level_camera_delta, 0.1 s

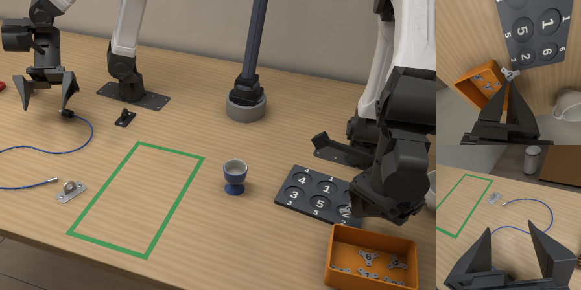R -376 551 783, 9 63 -77, -98 -7 -17, 75. L 247 592 518, 4 100 -7, 81 1 59, 8. Camera 662, 0 65 76, 100 0 0

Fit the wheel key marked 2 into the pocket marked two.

L509521525497494498492
